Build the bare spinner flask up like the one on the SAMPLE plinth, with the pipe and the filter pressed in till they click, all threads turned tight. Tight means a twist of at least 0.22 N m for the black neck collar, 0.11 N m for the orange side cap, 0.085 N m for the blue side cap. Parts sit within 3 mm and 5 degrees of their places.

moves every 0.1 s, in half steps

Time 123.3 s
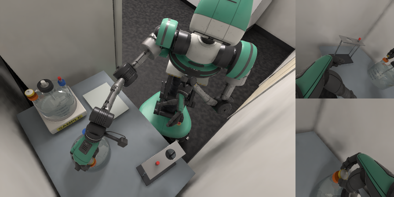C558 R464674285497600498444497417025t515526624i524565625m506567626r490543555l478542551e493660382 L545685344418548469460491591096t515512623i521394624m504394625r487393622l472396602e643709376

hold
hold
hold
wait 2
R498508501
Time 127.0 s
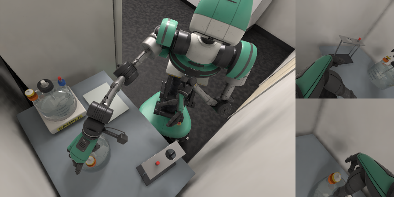C558 R464665285496600499445497417067t515491624i517603625m505544583r490541564l478540558e494654380 L545685344418548469460491591096t515512623i521394624m504394625r487393622l472396602e643709376

Rm501499494
Rm500500495
Rr500499501
R503500501t500506502i499494502
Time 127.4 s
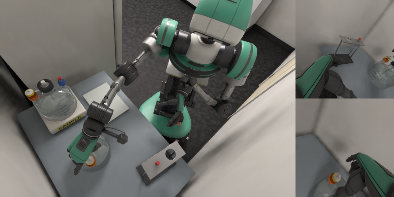C558 R464665285496600499445497417072t515488623i515605623m506543575r490541566l478539559e494654380 L545685344418548469460491591096t515512623i521394624m504394625r487393622l472396602e643709376

R541494500500488500500t500513502i499486502
R589486499501474497500t500517502i500482502
R626482497501468497500t500512500e511520496
R638482498501472497500t500509500i500489500
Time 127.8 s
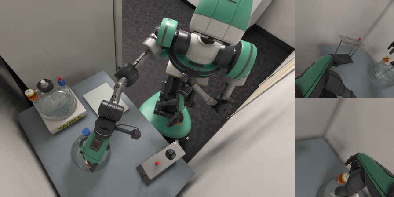C558 R479662284498600498457497410047t515503625i515588626m506543575r490540566l478539559e495658380 L545685344418548469460491591096t515512623i521394624m504394625r487393622l472396602e643709376

R640484497502474499500t500509500i500489500
R639486495502476499500t500512500i500489500
R639486495504476498500i500489500
R639486495503476496500t500509500i500488500
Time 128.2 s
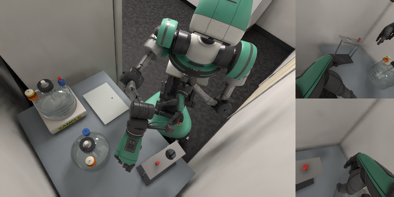C558 R507660284498600499473499404030t515515625i515576626m506543574r490540566l478539559e502660376 L545685344418548469460491591096t515512623i521394624m504394625r487393622l472396602e643710376

R635488492501472497500t500509500i500494500e536490478
R626498493501466497500t500510500i500494500e523482483
R584500495502474499500t501505499i501492499e510482490
R538500498t500501500i500497500e504490495
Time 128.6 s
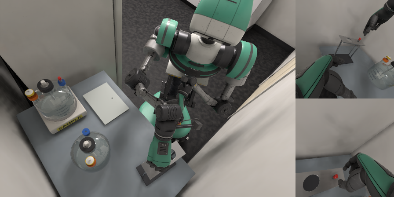C558 R531658282499600500493500400015t515525625i515567626m506543574r490540566l478539559e508657372 L545685344418548469460491591096t515512623i521394624m504394625r487393622l472396602e643710376

Rt500502500
Rt500502500
hold
hold
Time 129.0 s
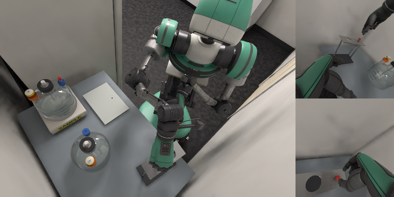C558 R532658282499600500493500400013t515526624i515566626m506543574r490540566l478539559e508657372 L545685344418548469460491591096t515512623i521394624m504394625r487393622l472396602e643710376

R496520500
R492542502
R494556501
R496552502
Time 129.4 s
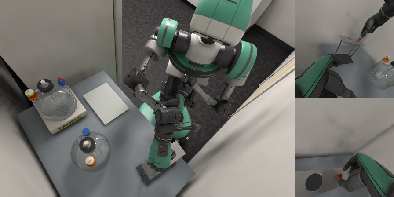C558 R531665282499600500493500400013t515527624i515566626m506543574r490540566l478539559e507661374 L545685344418548469460491591096t515512623i521394624m504394625r487393622l472396602e643710376

R500534500
R501514502
hold
hold
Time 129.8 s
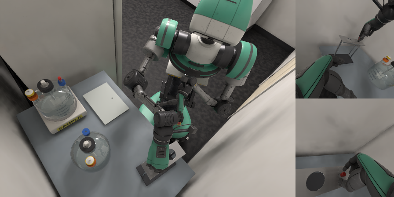C558 R531670282499600500493500400013t515527624i515566626m506543574r490540566l478539559e506664375 L545685344418548469460491591096t515512623i521394624m504394625r487393622l472396602e643710376

Rt500503500i500496500
R499500498499498498500t500505500i500494500
Ri501493500
R497498499500500500500t500504500i501493500
R500498500t500504500i501493500
